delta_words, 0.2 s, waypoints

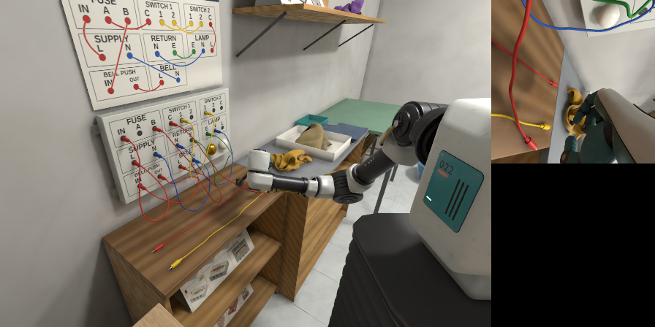R 98 512 881, 57 74 36, -42 -10 90, 10, tips 17 29 107, 18 64 108, 6 44 74, -10 41 66, -22 39 60. Base. Camera 1404, 0 47 88, 100 0 0

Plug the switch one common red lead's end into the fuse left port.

R right 21 down 44 near 6 tipnear 3 tipright 4 open 1t500500500i500500500m500500500r500500499l500500500 B500500500
